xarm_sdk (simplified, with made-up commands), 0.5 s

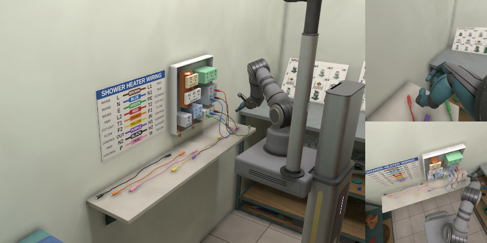R 520 -402 114, 70 12 -71, 22 -97 6, 12, tips 14 22 91, 14 56 91, 5 36 62. Base. Camera -510 1363 835, 59 -72 -37, -77 -63 1
arm.set_servo_cartesian([520.0, -402.0, 113.8, 175.4, -44.6, 15.9])
arm.set_gripper_position(124)
arm.move_thumb(14.4, 22.0, 90.8)
arm.move_index(14.5, 56.5, 91.2)
arm.move_middle(5.3, 36.3, 62.1)
base.move(0.0, 0.0, 0.0)

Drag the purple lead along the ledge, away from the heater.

arm.set_servo_cartesian([419.9, -309.4, 175.6, 175.8, -46.9, 37.5])
arm.set_gripper_position(125)
arm.move_index(14.2, 56.8, 90.9)
base.move(0.1, 0.2, 0.0)
